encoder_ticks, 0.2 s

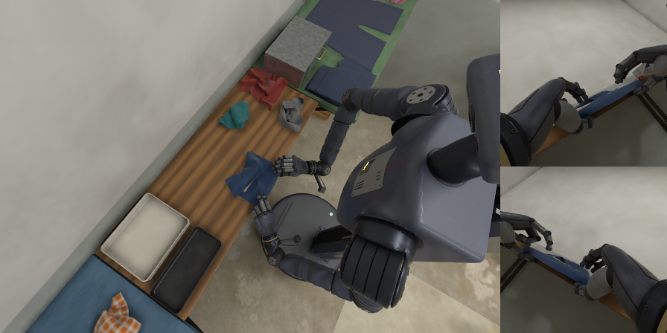R joints 34 35 -119 95 -100 -82 134, 338 -25 0, 74 58 -34, 27 21 94, 39, tips 16 22 124, 21 74 125, 4 77 125, -12 74 122, -28 77 109. L joints -32 0 7 96 133 -62 -133, 339 114 0, 74 -58 -35, -27 22 -94, 37, tips 16 -22 124, 24 -73 125, 6 -75 124, -10 -40 63, -21 -39 58. Torso joints 715. Base. Camera 311 347 876, 14 -35 -92, -85 -52 7
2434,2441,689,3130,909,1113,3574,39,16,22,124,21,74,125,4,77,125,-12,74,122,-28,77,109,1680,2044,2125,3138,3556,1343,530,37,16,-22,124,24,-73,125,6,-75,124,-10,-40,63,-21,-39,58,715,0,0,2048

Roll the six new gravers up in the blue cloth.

2433,2447,687,3144,905,1112,3564,21,16,34,122,21,67,124,4,72,124,-12,70,122,-28,73,109,1669,2044,2126,3151,3557,1342,532,26,16,-31,123,24,-69,125,6,-71,124,-10,-40,60,-20,-39,56,715,0,0,2048
